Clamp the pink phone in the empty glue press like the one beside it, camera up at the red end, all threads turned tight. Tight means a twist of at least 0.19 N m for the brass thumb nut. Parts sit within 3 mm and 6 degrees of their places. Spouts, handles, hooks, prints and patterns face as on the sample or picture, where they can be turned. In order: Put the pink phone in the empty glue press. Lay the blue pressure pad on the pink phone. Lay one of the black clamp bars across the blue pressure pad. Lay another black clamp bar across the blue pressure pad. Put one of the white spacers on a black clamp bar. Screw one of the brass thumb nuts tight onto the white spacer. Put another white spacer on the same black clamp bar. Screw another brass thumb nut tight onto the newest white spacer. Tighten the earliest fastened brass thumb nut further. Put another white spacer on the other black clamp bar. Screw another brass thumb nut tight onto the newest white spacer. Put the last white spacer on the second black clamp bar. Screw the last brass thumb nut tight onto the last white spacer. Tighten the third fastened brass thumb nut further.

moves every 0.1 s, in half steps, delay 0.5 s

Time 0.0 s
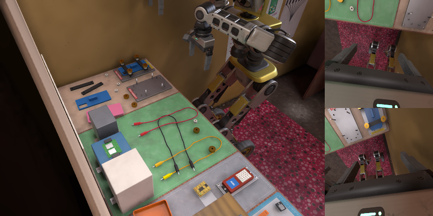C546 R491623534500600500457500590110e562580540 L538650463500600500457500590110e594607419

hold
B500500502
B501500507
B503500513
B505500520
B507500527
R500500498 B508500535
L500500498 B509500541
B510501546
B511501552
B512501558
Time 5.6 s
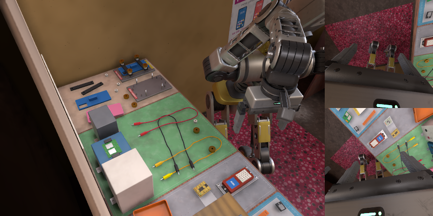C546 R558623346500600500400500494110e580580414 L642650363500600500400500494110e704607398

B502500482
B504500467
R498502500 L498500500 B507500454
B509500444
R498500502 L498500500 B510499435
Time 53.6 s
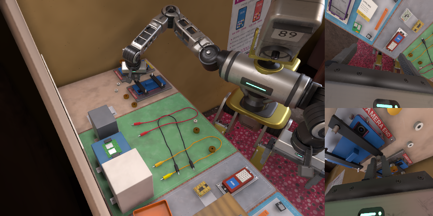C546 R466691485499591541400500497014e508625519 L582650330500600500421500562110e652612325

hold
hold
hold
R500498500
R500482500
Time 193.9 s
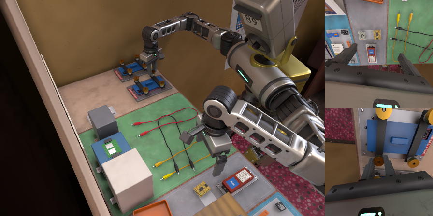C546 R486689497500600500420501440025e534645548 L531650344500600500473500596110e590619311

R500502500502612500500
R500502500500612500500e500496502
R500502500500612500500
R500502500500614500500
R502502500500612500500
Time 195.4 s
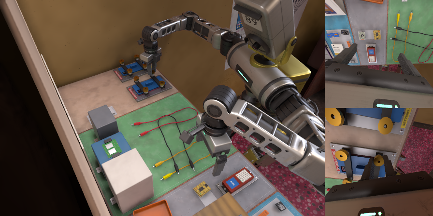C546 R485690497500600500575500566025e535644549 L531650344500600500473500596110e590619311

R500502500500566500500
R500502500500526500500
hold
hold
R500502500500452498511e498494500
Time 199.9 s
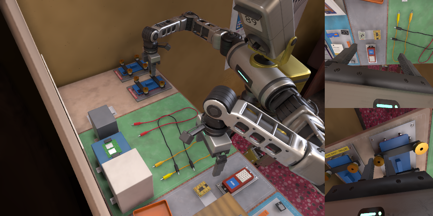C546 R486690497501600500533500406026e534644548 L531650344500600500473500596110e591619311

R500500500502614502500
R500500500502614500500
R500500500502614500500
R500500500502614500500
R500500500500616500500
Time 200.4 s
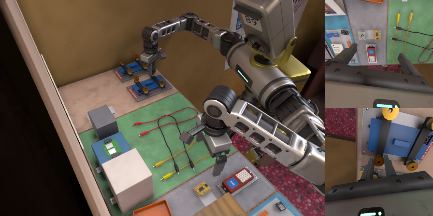C546 R486690497501600500435501424026e534644548 L531650344500600500473500596110e591619311

R500498500502616500500e500496502
R500498500502614500500
R500498500500614500500
R500498500500614500500
R500498500502614500500
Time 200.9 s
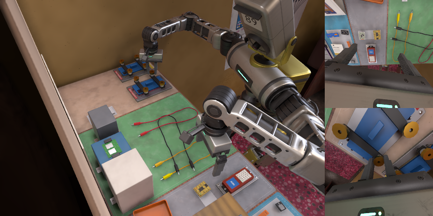C546 R485690497501600500404500529026e534645548 L531650344500600500473500596110e591619311

R500498500502616500500
R500498500502616500500e500494502
R500498500502614500500
R500498500502614500500
R500498500502614500500
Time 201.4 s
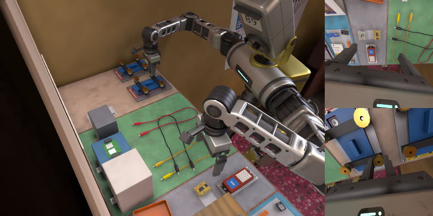C546 R485690497501600500467500594026e534644548 L531650344500600500473500596110e591619311

R500498500502614500500
R500498500502616500500
R500498500502616500500
R500498500502614500500e498494500 Le500500502
R500498500502606500500
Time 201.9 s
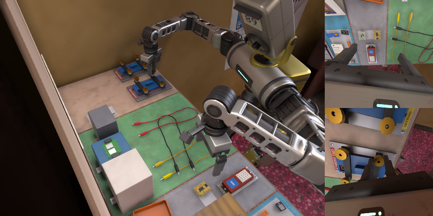C546 R485690497500600500573500569026e535644549 L531650344500600500473500596110e591618311

R500498500500568498500
R500498500500526498500
hold
hold
R500498500500454498510
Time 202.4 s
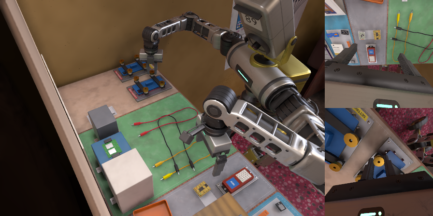C546 R485690497500600500596500472026e535644549 L531650344500600500473500596110e591619311

R500498500500408498500
R500498500500388498500
R502502500500386498500
R502502500500384500500
R500500500500384500500e500496502
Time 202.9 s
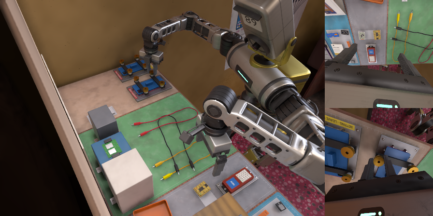C546 R485690497500600500590500456026e535644549 L531650344500600500473500596110e591619311

R500500500500386500500
R500500500500386500500
R500500500500386498500
R500500500500386498500
R500500500500386500500
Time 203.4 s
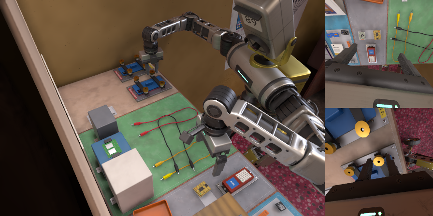C546 R486690497500600500590500544036e534645549 L531650344500600500473500596110e591619311

R500500500500386500500
R500500500500386500500e498496500
R500500500500384500500
R500500500500384500500
R500500500500386500500
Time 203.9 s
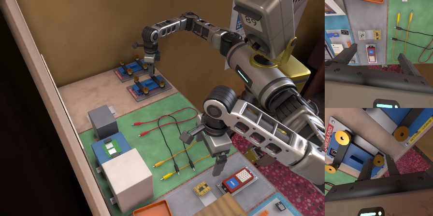C546 R485690497501600500496500600036e534645548 L531650344500600500473500596110e591619311

R500500500500386500500
R500500500500386500500e500496502
R500500500500386500500
R500500500500386500500
R500500500500386498500
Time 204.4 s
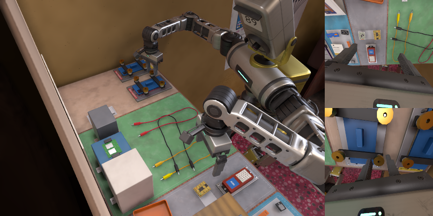C546 R486690497500600500417500555036e534644549 L531650344500600500473500596110e591618311

R500500500500386500500
R500500500500386500500
R500500500500386500500e500494502
R500500500500384500500
R500500500500384500500
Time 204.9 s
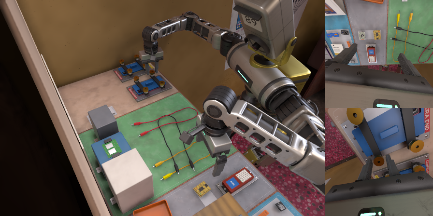C546 R486690497500600500410500456036e534644549 L531650344500600500473500596110e591619311

R500500500500386500500
R500500500500394500500
R500500500500432500500
R500500500500474500500
hold
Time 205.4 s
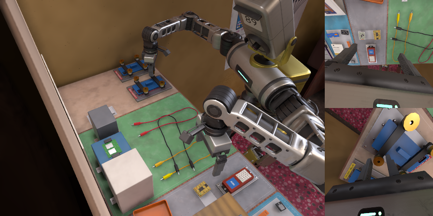C546 R486690497500600500504500400036e534644548 L531650344500600500473500596110e591618311

hold
R500500500500548500464
R500500500500594500500
R500500500500612500500
R500500500500614500500e500496502
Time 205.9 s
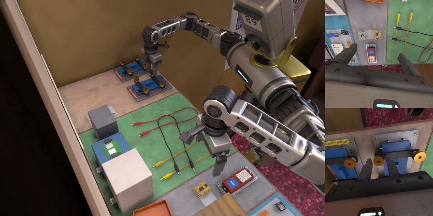C546 R485690497500600500561500421036e534645548 L531650344500600500473500596110e591618311

R500500500500614500500
R500500500500614500500
R500500500500614500500
R500500500500616500500
R500500500500616500500
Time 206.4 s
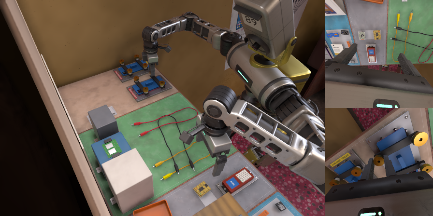C546 R485690497500600501512500401027e534645548 L531650344500600500473500596110e591618311

R500500500500614500500e500494502
R500500500502614500500
R500500500502614500500
R500500500502614500500
R500500500502614500500
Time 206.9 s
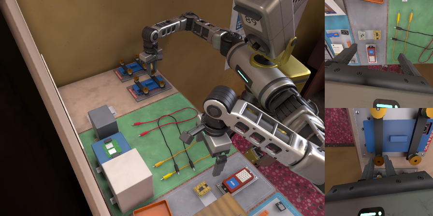C546 R485690497501600500414501449027e534645548 L531650344500600500473500596110e591618311

R500500500502616500500
R500500500502616500500
R500500500502614500500e498496500
R500500500502614500500
R500500500502614500500
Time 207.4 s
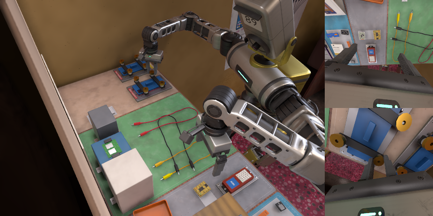C546 R485690497501600500412501548027e534644549 L531650344500600500473500596110e591618311

R500500500502614500500
R500500500502614500500
R500500500502616498500
R500500500502616498500e496494499
R500498500502614498500
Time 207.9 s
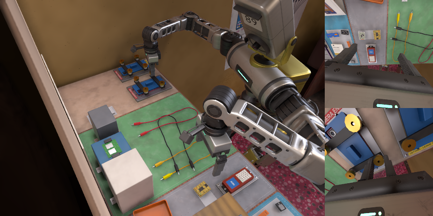C546 R486690497500600500498500600027e535644549 L531650344500600500473500596110e591618311

R500498500502614498500
R500498500500614498500
R500498500500614498500
R500498500500608498500
R500498500500570498500
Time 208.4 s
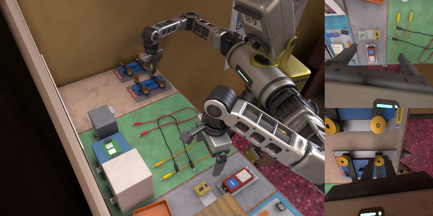C546 R485690497500600500580500560027e535644549 L531650344500600500473500596110e591618311

hold
hold
hold
R500498500500454498510
R500498500500408498500e498496500
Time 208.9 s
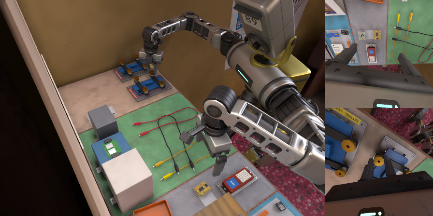C546 R485690497500600500593500463027e534644549 L531650344500600500473500596110e591618311

R502500500500386498500
R502500500500386498500
R502502500500386498500
R500500500500386500500
R500500500500384500500
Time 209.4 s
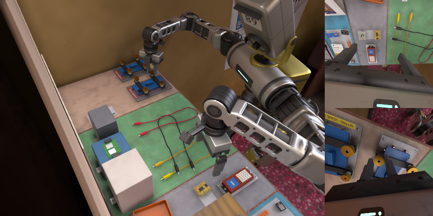C546 R485690497500600500596500473037e534644548 L531650344500600500473500596110e591618311

R500500500500384500500e500496502
R500502500500386498500
R500500500500386498500
R500500500500386500500
R500500500500386500500
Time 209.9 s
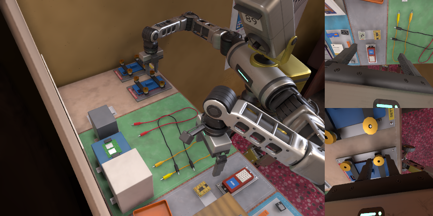C546 R486690497500600501572500570037e534645548 L531650344500600500473500596110e591618311

R500500500500386498500
R500500500500386498500e498494502
R500500500500386500500
R500498500498384500500
R500500500498384500500
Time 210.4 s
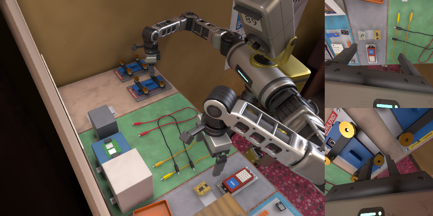C546 R486690497500600501486499599037e534644548 L531650344500600500473500596110e591618311

R500502500500386500500
R500500500500386500500
R500500500500386500500
R500500500500386500500
R500500500500386500500e500496502
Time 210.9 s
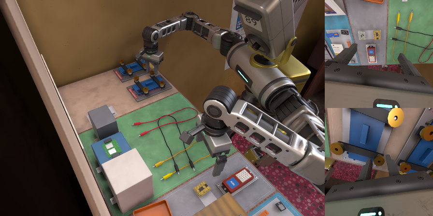C546 R486690497500600500407500537037e534644548 L531650344500600500473500596110e591618311

R500500500500384500500
R500500502500386500500
R500500500500386500500
R500500500500386500500
R500500500500384500500
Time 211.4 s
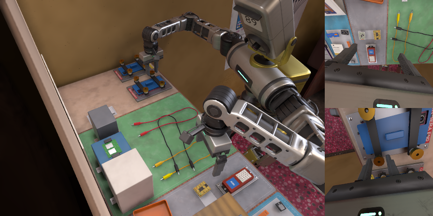C546 R486690497501600500428500430037e534645548 L531650344500600500473500596110e591618311

R500500500500392500500e500494502
R500500500500432500500
hold
R500500500500496500500
hold
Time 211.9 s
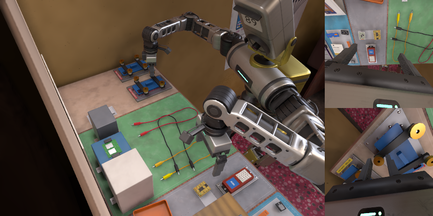C546 R486690497500600500514500401037e534645548 L531650344500600500473500596110e591619311

hold
R500500500500548500464
R500500500500594500500
R500500500500612500500
R500500500500614500500
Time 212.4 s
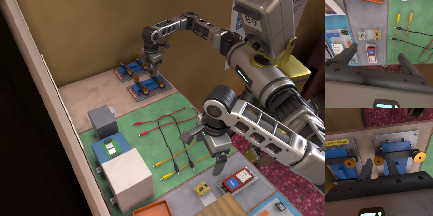C546 R486690497500600500561500421037e534644549 L531650344500600500473500596110e591618311

R500500500500616500500
R500500500500614500500
R500500500500614500500e500494502
R500500500500614500500
R500500500500616500500
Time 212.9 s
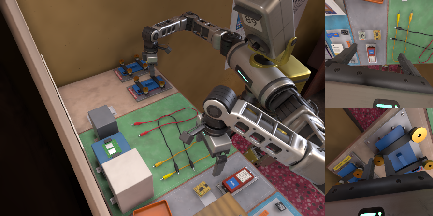C546 R486690497500600500492500400026e534645548 L531650344500600500473500596110e591618311

R500500500502616500500
R500500500502614500500
R500500500502614500500
R500500500502614500500
R500500500502614502500
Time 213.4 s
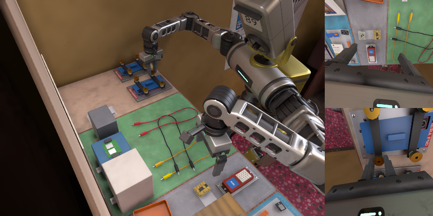C546 R485690497501600500409501458026e534644548 L531650344500600500473500596110e591618311

R500500500502614502500e502494502
R500500500502616500500
R500500500502616500500
R500500500502614500500
R500500500502614500500
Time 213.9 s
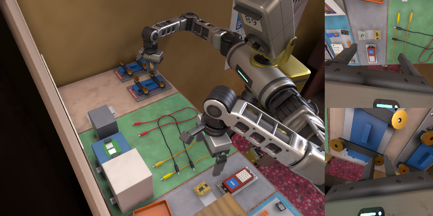C546 R485690497501600500418501557026e534645548 L531650344500600500473500596110e591618311

R502500500502614500500
R500500500502614500500
R500500500502614500500e498494500 Le500500502
R500500500502616500500
R500500500502616498500
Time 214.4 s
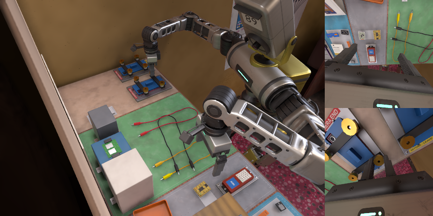C546 R485690497501600500509500600026e534644549 L531650344500600500473500596110e591618311

R500500500502614498500
R500500500500614500500
R500500500500614500500
R500500500500608500500
R500500500500568500500
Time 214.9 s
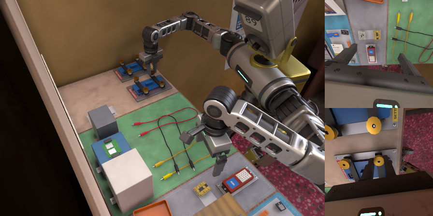C546 R485690497500600500586500551026e535644549 L531650344500600500473500596110e591618311

R500500500500526500500
hold
hold
R500500500500456500510e500494502
R500500500500412500500
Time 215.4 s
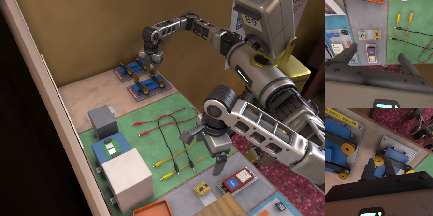C546 R485690497500600500589500454026e534645548 L531650344500600500473500596110e591618311

R500498500500392500500
R500500500500390498500
R500500500500390498500
R500500500500392500500
R500500500500392500500
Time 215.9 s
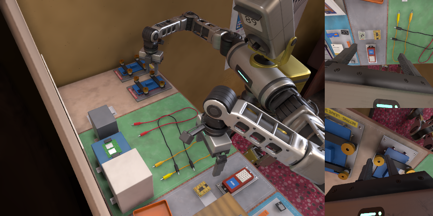C546 R485690497500600500596500472036e534644549 L531650344500600500473500596110e591618311

R500500500500390500500e500494502
R500500500500390500500
R500500500500392500500
R500500500500392498500
R500500500500390498500
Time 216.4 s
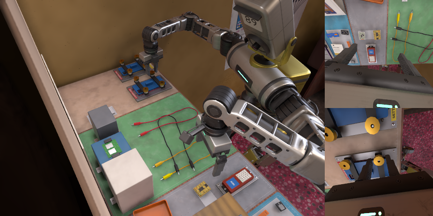C546 R485690497500600500576500565036e534645548 L531650344500600500473500596110e591618311

R500500500500390500500
R500500500500392500500
R500500500500392500500
R500500500500390500500e500494502
R500500500500390500500
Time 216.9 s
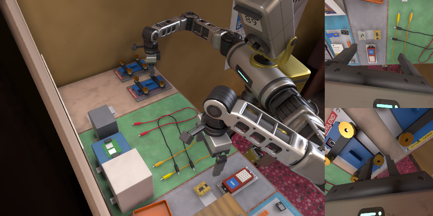C546 R485690497501600500476500597036e534644548 L531650344500600500473500596110e591618311

R500500500500392500500
R500500500500392498500
R500500500500390498500
R500500500500390500500
R500500500500392500500
